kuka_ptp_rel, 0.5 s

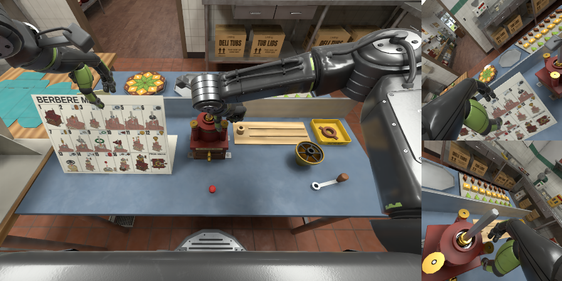R joints 100 13 -106 103 67 -98 130, 472 -46 190, 0 0 -100, 77 -64 0, 43, tips 15 18 124, 24 76 125, 6 75 125, -10 40 64, -21 38 59. L joints 118 70 -95 126 79 -80 56, 430 267 342, 0 0 -100, -100 1 0, 43, tips 15 -18 124, 24 -75 126, 6 -76 125, -10 -40 66, -22 -39 59. Torso joints 459. Base. Head 0 54. Camera 96 2 618, 58 0 -81, 0 -100 0

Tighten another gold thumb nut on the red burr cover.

R: PTP_REL {A1 4.29, A2 2.62, A3 3.18, A4 2.33, A5 2.24, A6 -0.16, A7 -5.76}
R: GRIP(42.0)
R: SET_ring({ring_x 0.6, ring_y 0.9, ring_z 1.7})
R: SET_little({little_x 0.3, little_y 0.4, little_z 1.1})
L: PTP_REL {A1 0.01, A2 -0.03, A3 0.01, A4 0.06, A5 -0.01, A6 -0.03, A7 0.07}
L: GRIP(43.0)
